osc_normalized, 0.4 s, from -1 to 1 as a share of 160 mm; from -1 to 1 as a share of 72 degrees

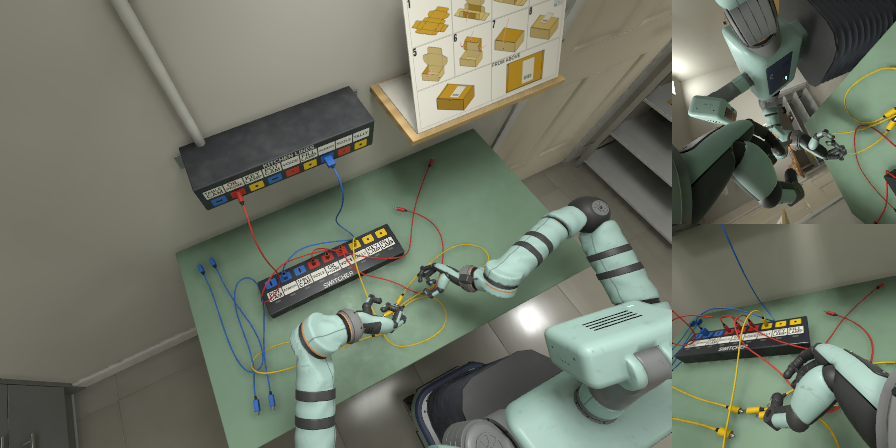R 475 124 929, -5 82 -57, 91 -21 -37, 13, tips 14 21 91, 14 58 91, 5 36 63. L 454 252 1074, 56 -66 -50, 77 64 0, 13, tips 14 -21 91, 15 -57 92, 5 -37 63. Base. Camera 319 417 1806, 43 -18 -88, -43 -90 -3

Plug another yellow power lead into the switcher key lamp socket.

[0.004, 0.200, -0.232, -0.152, -0.231, 0.224, 0.66, 0.000, 0.000, 0.000, 0.000, 0.000, 0.000, 0.000, 0.000, 0.000, 0.000, 0.000, 0.000, 0.000, 0.000, 0.000, 0.67, 0.000, 0.000, 0.000, 0.000, 0.000, 0.000, 0.000, 0.000, 0.000, 0.000, 0.000, 0.000]
